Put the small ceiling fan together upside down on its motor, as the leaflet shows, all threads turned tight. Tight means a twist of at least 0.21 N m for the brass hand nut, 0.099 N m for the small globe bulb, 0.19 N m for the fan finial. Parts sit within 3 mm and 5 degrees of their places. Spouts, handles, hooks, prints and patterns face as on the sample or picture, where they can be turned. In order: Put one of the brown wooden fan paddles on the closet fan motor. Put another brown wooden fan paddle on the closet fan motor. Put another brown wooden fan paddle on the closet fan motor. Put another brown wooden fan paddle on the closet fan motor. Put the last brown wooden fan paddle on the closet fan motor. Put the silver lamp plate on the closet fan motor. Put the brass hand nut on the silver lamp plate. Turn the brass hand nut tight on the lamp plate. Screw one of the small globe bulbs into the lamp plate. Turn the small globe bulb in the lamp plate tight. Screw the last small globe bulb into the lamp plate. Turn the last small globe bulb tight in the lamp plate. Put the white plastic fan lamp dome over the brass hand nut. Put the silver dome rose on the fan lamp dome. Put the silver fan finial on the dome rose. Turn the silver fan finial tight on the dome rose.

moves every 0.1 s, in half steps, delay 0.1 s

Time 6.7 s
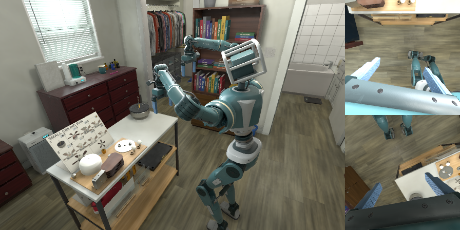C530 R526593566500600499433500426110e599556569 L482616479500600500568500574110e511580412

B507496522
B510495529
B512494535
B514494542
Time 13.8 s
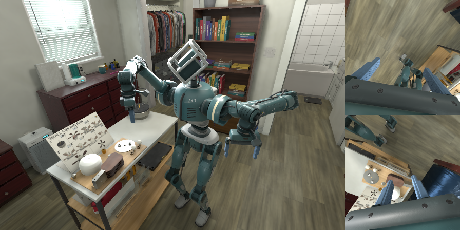C530 R444616451501600501515501401046e444563525 L570641402500600500401500511110e631593445

R464544499498536500500e474520500 L541548490500464500500e514502528
R464544499500536500500e476522499 L541548490500464500500
R464544499500538500500e471526498 L541548492500464500500
R464544499500538500500e469530498 L541548492500464500500
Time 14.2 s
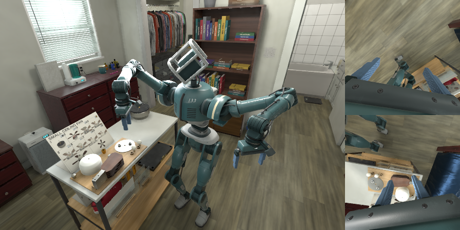C530 R436626450501600500487500401046e438569525 L579652400500600500401500483110e634592452

R464544499500536500500e471530498 L539548491500464500500
R463546497500538500500e475526497 L541548490500464500500
R463546497500538502500e475528497 L541546490500464500500
R464544499500536502500e477528497 L539544493500466500500
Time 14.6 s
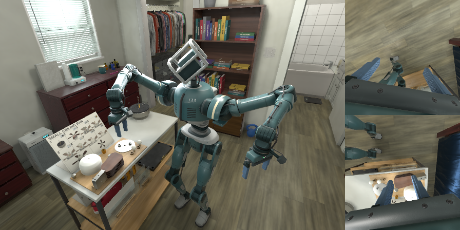C530 R428636450501600501459501409046e432575525 L588663399499600500410500456110e635591456

R464544499500536500500e480528499 L531538494500472500500
R464544499500538500500e478532499 L522526495500480500500
R462546499498538500500e479532497 L512512496500490498500
R464546499498536500500e485526496
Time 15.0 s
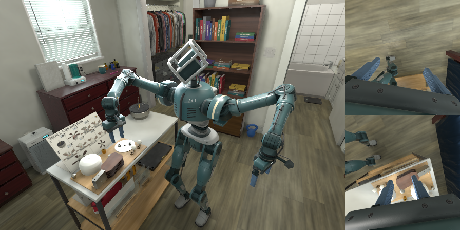C530 R420646450501600500434501425046e427582524 L595670397499600500420500440110e635590457

R464544499500536500500e483532494 L500500500500500500500
R464544499500538502500e481534494
R464546499500538502500
R464544499500538500500e487534494
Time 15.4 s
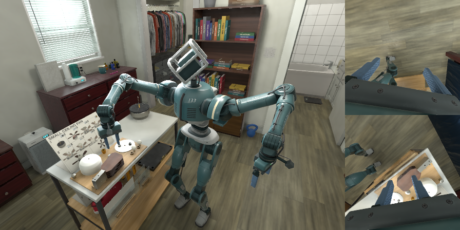C530 R412656449500600500416500446046e423589523 L595670397500600500420500440110e635590457

R464544499500536500500e487538492
R464546499498536500500e489532493
R464546499498538500500e493528491
R464544499500538502500e494532489
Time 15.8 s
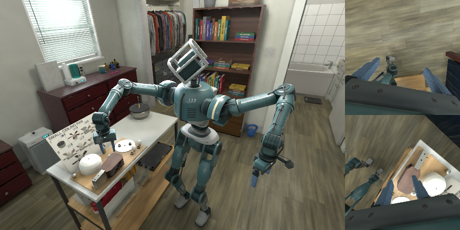C530 R404666449501600500404501473046e420596521 L595670397500600500420500440110e635590457

R466544499500536502500e492538489
R466544499500536500500e493542491
R462544499500538500500
R464544499498536500500
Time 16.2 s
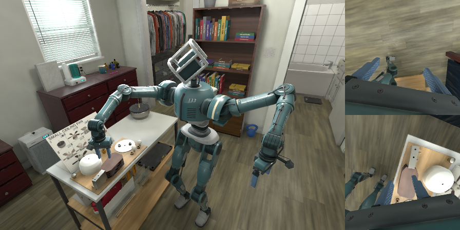C530 R396676449501600501400501501046e419605519 L595670397500600500420500440110e635590457

R466544499498536502500
R467542498500536502500
R471534498500528500500
R480524499500520500500
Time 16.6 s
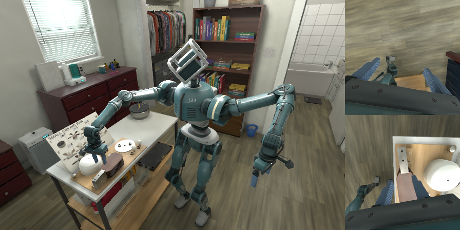C530 R388686448500600500404500529046e419613515 L595670397500600500420500440110e635590457

R490512499
hold
hold
R500516500
